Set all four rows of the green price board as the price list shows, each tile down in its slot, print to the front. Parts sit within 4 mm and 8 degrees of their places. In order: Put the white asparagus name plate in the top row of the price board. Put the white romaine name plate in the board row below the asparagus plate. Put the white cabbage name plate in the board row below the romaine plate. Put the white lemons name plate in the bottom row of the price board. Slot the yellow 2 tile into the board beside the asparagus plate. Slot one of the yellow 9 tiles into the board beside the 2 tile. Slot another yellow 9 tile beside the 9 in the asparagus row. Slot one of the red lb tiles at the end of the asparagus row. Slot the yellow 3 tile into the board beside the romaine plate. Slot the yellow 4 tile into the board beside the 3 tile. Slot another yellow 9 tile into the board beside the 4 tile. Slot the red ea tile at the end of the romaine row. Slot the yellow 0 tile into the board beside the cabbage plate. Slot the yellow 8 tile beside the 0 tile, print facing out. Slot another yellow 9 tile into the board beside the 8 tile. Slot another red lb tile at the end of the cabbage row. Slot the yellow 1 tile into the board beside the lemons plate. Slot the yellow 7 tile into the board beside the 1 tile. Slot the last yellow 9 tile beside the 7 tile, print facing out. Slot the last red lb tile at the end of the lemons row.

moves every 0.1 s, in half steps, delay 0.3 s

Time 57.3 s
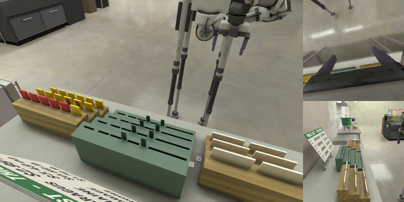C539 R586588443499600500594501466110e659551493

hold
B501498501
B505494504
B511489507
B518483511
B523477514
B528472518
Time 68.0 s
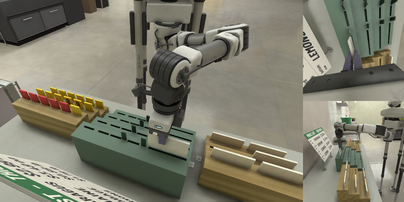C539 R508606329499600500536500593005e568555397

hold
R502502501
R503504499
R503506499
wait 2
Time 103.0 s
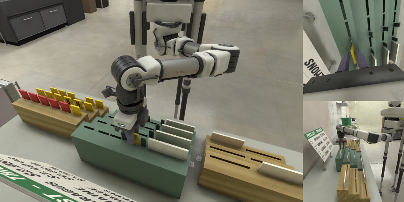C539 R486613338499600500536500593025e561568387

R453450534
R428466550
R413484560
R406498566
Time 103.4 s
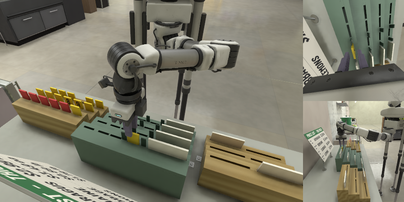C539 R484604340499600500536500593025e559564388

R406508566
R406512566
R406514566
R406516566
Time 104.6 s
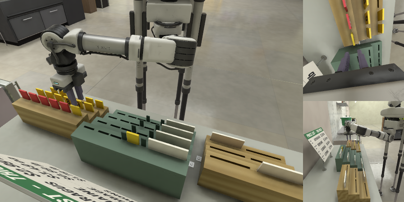C539 R431609377500600501536500593025e521560380

R500526500
R500510500
hold
hold
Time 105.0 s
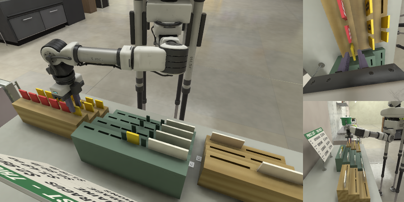C539 R426621380500600501536499593025e517565378

hold
R500500500500500500475
hold
hold
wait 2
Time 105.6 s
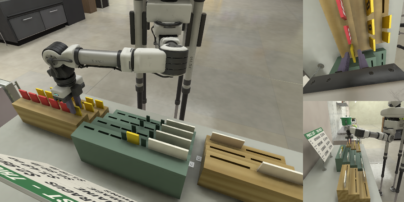C539 R426622380499600501536500593025e517565378

hold
R500494500
R500486500
R500468500
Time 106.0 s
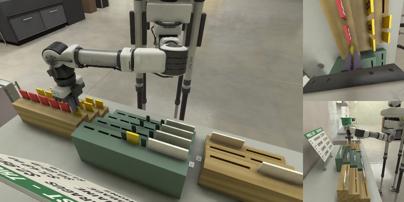C539 R426622380499600501536500593005e517565378

R502448501
R506430496
R516420489
R533422475
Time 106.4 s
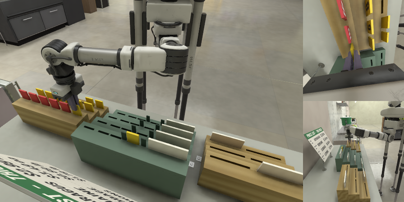C539 R426619380499600501536500593005e517564378

R553432458
R570446443
R581458435
R584470432e565504506
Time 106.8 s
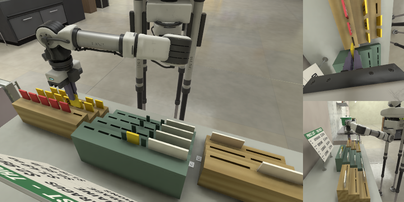C539 R429604378499600500536500593005e519557380

R585478430
R587484431
R587488429
R584498432
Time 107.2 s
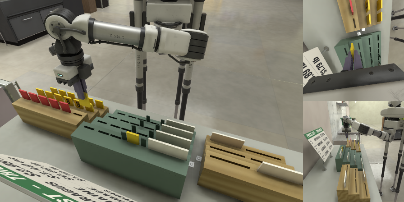C539 R445595365499600500536500593005e532555382

R576510439
R559528454
R537546470
R516556483
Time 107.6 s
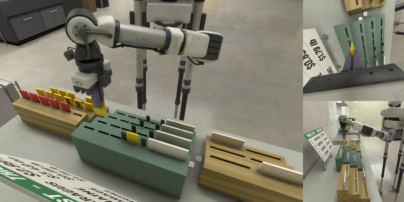C539 R462592351499600500536500593005e544557384

R505554493
R501540498
R500524500
hold
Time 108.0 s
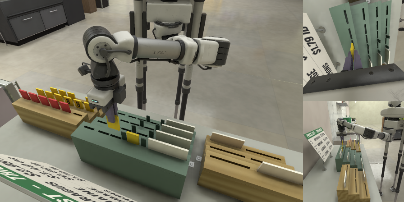C539 R471600344499600500536500593005e550562384

R499502502
hold
hold
hold
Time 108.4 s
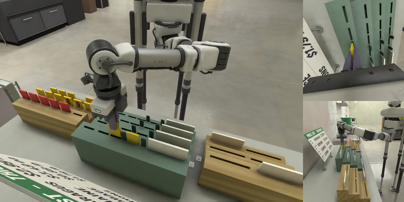C539 R471606344499600500536500593005e551564384

R500506500
R500512500
R500520500
R500524500
R500524500
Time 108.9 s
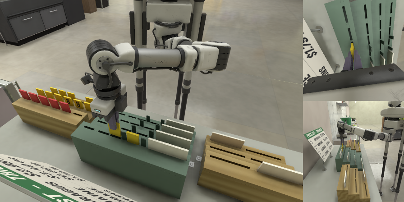C539 R471607344499600500536500593005e551565384

R500520500
R500512500
hold
hold
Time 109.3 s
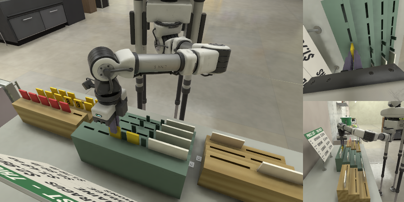C539 R471611344499600500536500593005e551567384

R500502500500500500520
hold
hold
hold
hold
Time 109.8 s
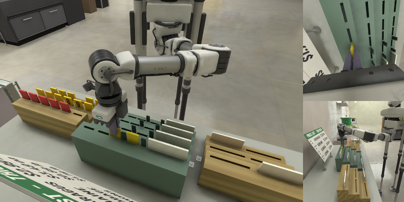C539 R471612344499600500536500593005e552567384

R500500500
R500496500
R500486500
R497470501
R493452506
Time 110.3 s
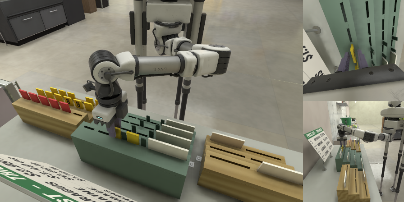C539 R471613344499600500536500593025e552567384

R479446517
R461454535
R440470553
R426488566
